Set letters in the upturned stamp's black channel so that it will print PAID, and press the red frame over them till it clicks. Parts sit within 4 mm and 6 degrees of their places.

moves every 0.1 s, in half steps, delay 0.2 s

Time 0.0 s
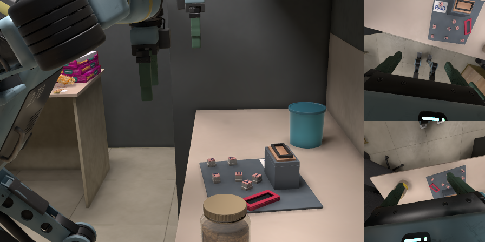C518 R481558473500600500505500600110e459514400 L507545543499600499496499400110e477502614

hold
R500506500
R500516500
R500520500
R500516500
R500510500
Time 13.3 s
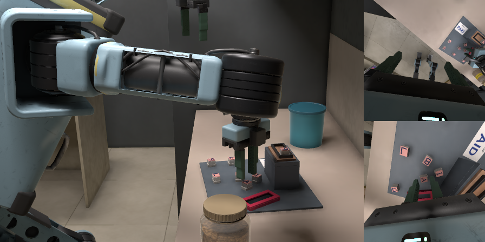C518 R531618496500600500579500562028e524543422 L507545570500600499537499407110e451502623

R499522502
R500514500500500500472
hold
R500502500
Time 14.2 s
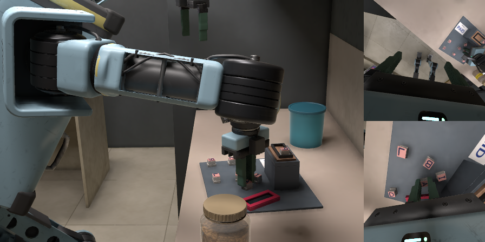C518 R531622496500600500578500562017e524545423 L507545570500600499537499407110e451502623

R518434508500514500500
R537416514500528500500
R554412520500544500500e507458517
R568426523500554500500e508464526
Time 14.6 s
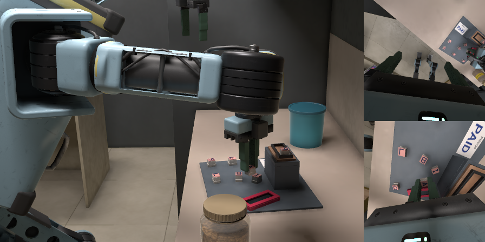C518 R534611497500600500583500556017e524542423 L507545570500600499537499407110e451502623

R574448524500558500500e510476535
R564472523500550500500
R547490518501536498500
R528506509501520498500
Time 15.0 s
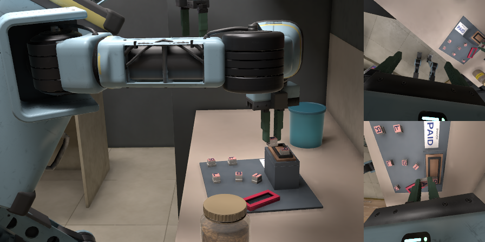C518 R549597502499600500598501519017e526534428 L507546570499600499537499407110e451502623

R513514504501510498500
R504512501
hold
R500502500
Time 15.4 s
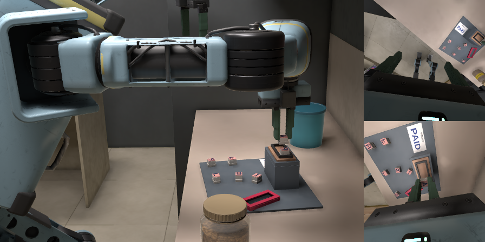C518 R554598504500600500600500505017e527535433 L507545570500600499537499407110e451502622

hold
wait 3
R498504499
R498508499
R498514499
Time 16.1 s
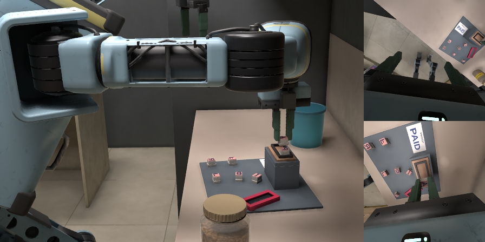C518 R554599504500600500600500505017e527535433 L507545570500600499537499407110e451502622

R500518500
R500520500
R500518500
R500514500
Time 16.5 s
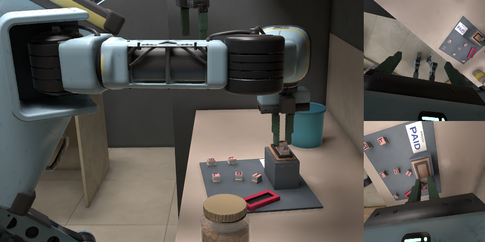C518 R554603504500600500600500505017e527537433 L507545570500600499537499407110e451502622

R500508500500500500511
R500504500
hold
hold
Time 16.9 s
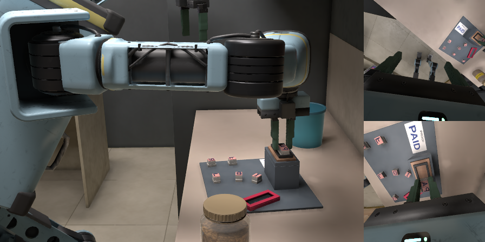C518 R554605504500600500600500505028e527538433 L507545570500600499537499407110e451502622

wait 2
R500490500
R500478500
R500470500
R497472501500498500500
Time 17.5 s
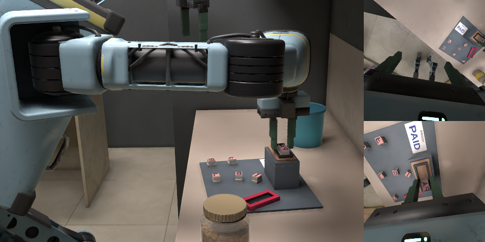C518 R554603504500600500600500505028e527537433 L507545570500600499537499407110e451502622

R491484501500488500500
R485496499500478500500
R475500500500466500500
R462500500500452500500
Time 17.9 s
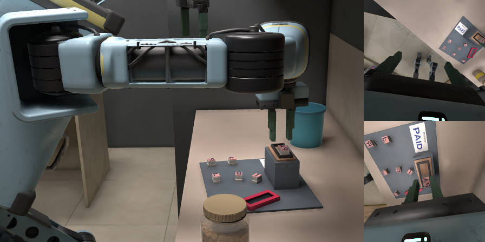C518 R552599504500600500599500514028e527536432 L507545570500600499537499407110e451502622

R453506501497440501500e498494493
R453514501497436501500
R460534501500446500500
R468554500500458500500
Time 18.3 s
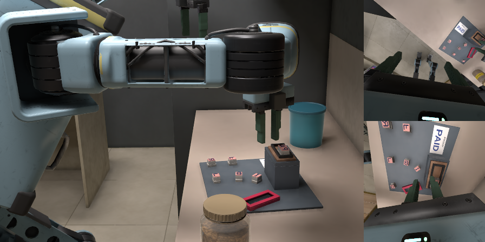C518 R544599504500600500588500547028e526535430 L507545570500600499537499407110e451502622

R480566502500472500500
R491568501500486500500
R496554501
R498534499
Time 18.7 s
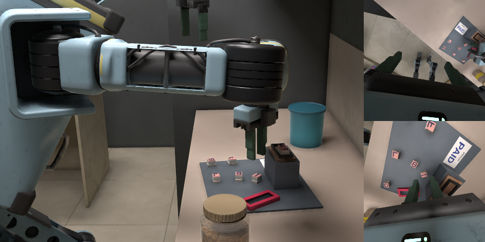C518 R538613504500600500571500570028e526542431 L507545570500600499537499407110e451502623

R500514500500500500500
hold
R502500501
hold
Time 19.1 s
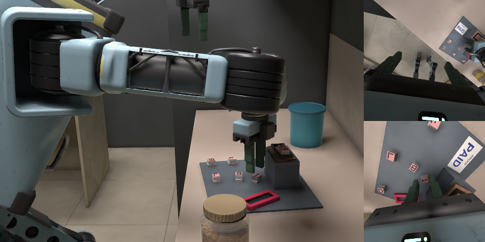C518 R538617505500600500571500570028e526544431 L507545570500600499537499407110e451502623

hold
R500504500
R500510500
R499518502
R499522502
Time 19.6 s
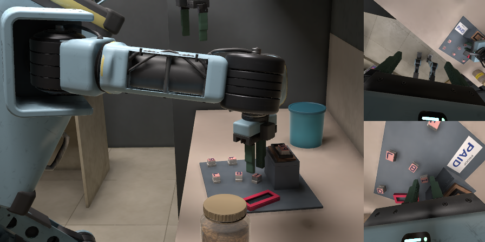C518 R538618505500600500571500570028e526544431 L507545570500600499537499407110e451502623

R500520500
R500512500500498500472
R500506500
R500502500500500500500
